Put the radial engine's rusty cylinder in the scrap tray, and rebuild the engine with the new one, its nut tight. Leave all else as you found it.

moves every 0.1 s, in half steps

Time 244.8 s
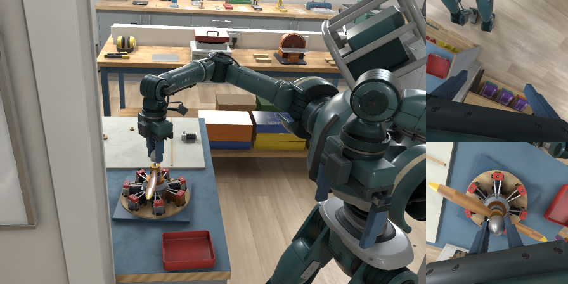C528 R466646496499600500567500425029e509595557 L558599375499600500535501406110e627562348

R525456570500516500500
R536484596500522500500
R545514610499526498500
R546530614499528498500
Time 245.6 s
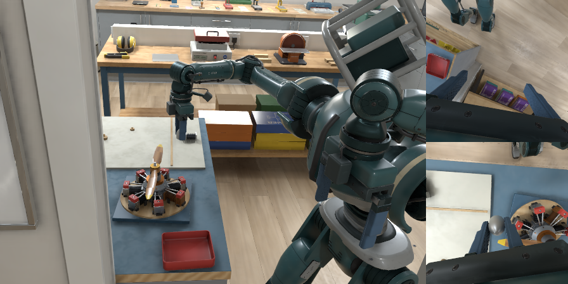C528 R482651539499600500535500406029e540606586 L558599375499600500535501406110e627562348

R531586576500526500500
R522602552502522499500
R512604528502516499500
R505586511500508500500
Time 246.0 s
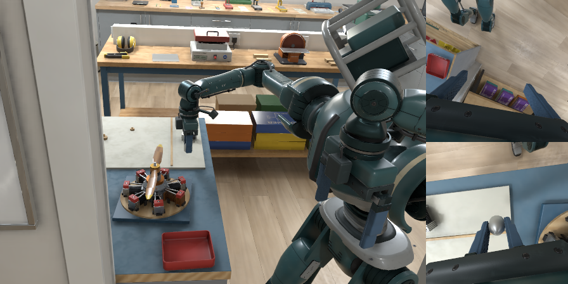C528 R487672551499600500519501402029e550610590 L558599375499600500535501406110e627562348

R501560504
R500536500
R499518498
hold
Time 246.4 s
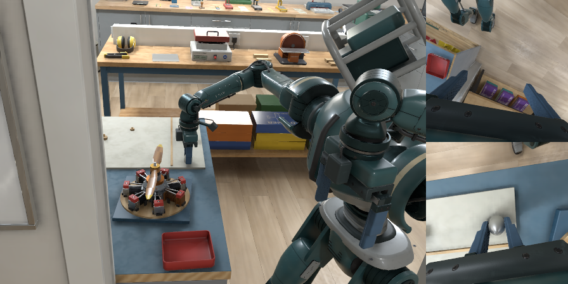C528 R487682552499600500518500402029e549610590 L558599375499600500535500406110e627562348

hold
hold
R500500500500500500514
R500500500500500500510
hold
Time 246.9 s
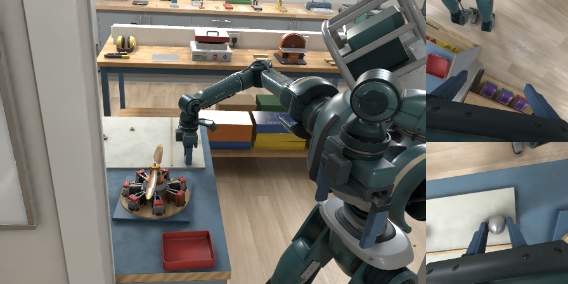C528 R487682552499600500518500402040e549610590 L558599375499600500535500406110e627562348

hold
hold
hold
R500482500
R500462500
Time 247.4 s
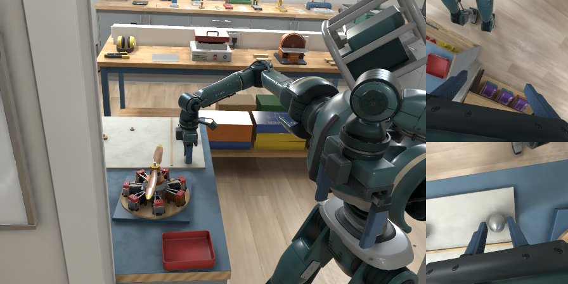C528 R487679552499600500518500402039e549610590 L558599375499600500535500406110e627562348

R500448500
R499442498500504500507
R495426491500520500500
R490414480500540500500
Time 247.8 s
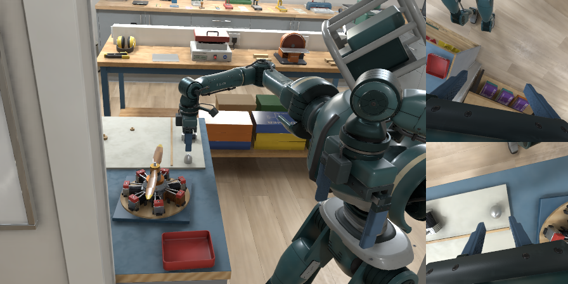C528 R486664550499600500508500400046e550609591 L558599375499600500535500406110e627562348

R481414456499560498500
R472420433499572498500
R467436416502582499500
R464452406502588499500
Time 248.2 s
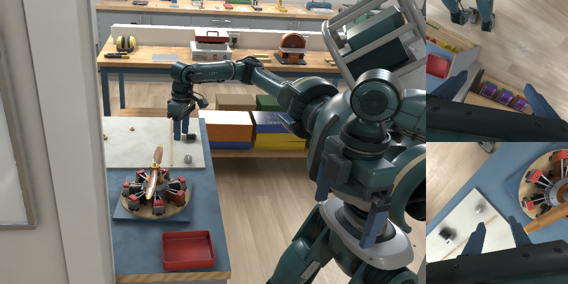C528 R480649535499600501453500412046e538606585 L558599375499600500535500406110e627562348

R460464399500590500500e415468444
R460468399500590500500
R460470399500588500500
R459476397500586500500
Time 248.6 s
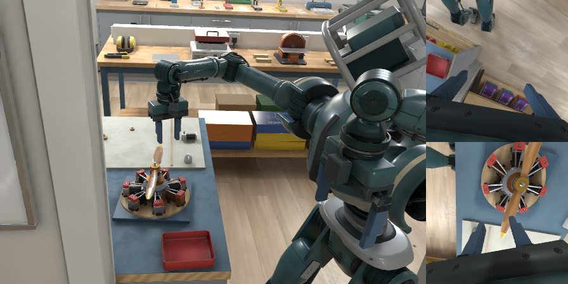C528 R472642513501600501409501459046e520600571 L558599375499600500535500406110e627562348

R460490399501576502500
R465506410499564502500
R476524440498546501500
R487534470498530501500e485500477
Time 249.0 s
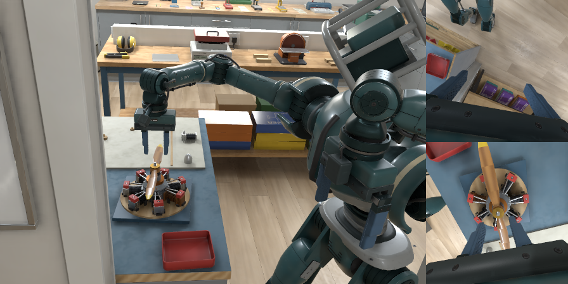C528 R466644496501600501400501500046e509597557 L558599375499600500535500406110e627562348

R495524491
R499508498
R500502500500500500500
hold
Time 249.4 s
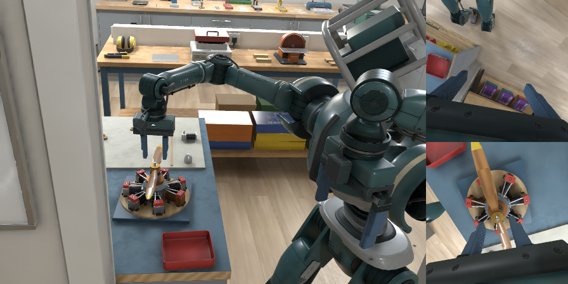C528 R465646495501600501400500504046e508597556 L558599375499600500535500406110e627562348

R500504500
R501522502
R501542502
R499550502
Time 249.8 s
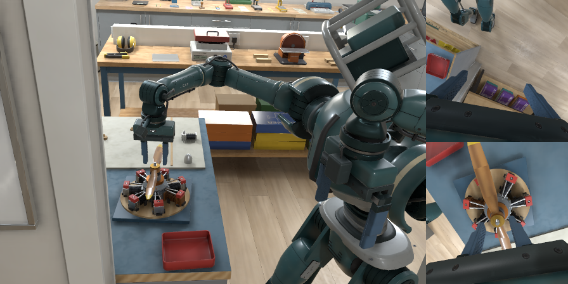C528 R465652496501600501400500504046e508599556 L558599375499600500535500406110e627562348

R498544501
R500526500
hold
hold
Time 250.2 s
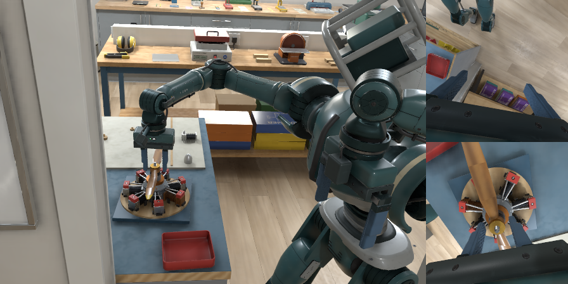C528 R465657496500600501400500504046e508601556 L558599375499600500535500406110e627562348

R500500500501500502460
R500500500501500502460
R500500500500500500460
R500498500500500500464
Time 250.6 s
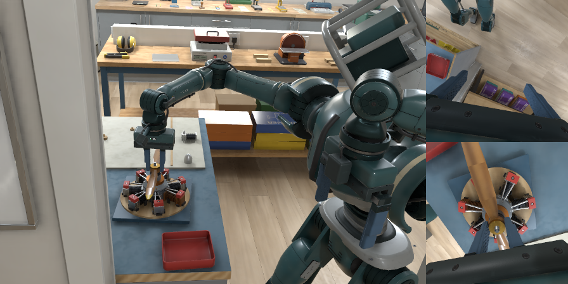C528 R465657496500600501400500504029e508601556 L558599375499600500535500406110e627562348

hold
R500500500
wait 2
R500482500
R500464500
